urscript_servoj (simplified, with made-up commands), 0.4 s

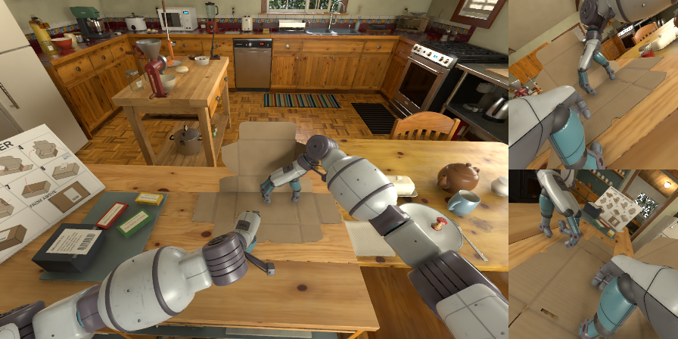R joints 63 21 -46 78 78 -82 -61, 718 -7 23, 1 1 -100, -14 99 0, 80, tips 21 8 154, 30 108 155, 6 108 154. L joints 35 40 -54 132 -6 -81 63, 536 79 17, 25 -1 -97, -97 3 -25, 34, tips 23 -21 138, 23 -96 140, 8 -54 93. Torso joints 524. Base. Head 9 41. Camera 160 13 647, 75 11 -66, 15 -99 0
right: servoj([1.1067, 0.3656, -0.8025, 1.3571, 1.3544, -1.4387, -1.0628])
right: rq_move(83)
right: set_thumb([0.021, 0.008, 0.154])
right: set_index([0.030, 0.108, 0.155])
right: set_middle([0.006, 0.108, 0.154])
left: servoj([0.6112, 0.6995, -0.9419, 2.2965, -0.1050, -1.4058, 1.0958])
left: rq_move(182)
left: set_thumb([0.023, -0.021, 0.138])
left: set_index([0.023, -0.096, 0.140])
left: set_middle([0.008, -0.054, 0.093])
set_torso([0.524])
set_base([0.000, 0.000, 0.0000])
set_head([0.1511, 0.7197])

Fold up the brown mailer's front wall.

right: servoj([1.0969, 0.3569, -0.8038, 1.3176, 1.3678, -1.4343, -1.1092])
right: rq_move(88)
right: set_thumb([0.017, 0.012, 0.153])
right: set_middle([0.007, 0.112, 0.156])
left: servoj([0.6138, 0.6969, -0.9402, 2.2869, -0.1036, -1.3983, 1.0943])
left: rq_move(183)
left: set_middle([0.009, -0.055, 0.094])
set_torso([0.522])
set_base([0.000, 0.000, 0.0003])
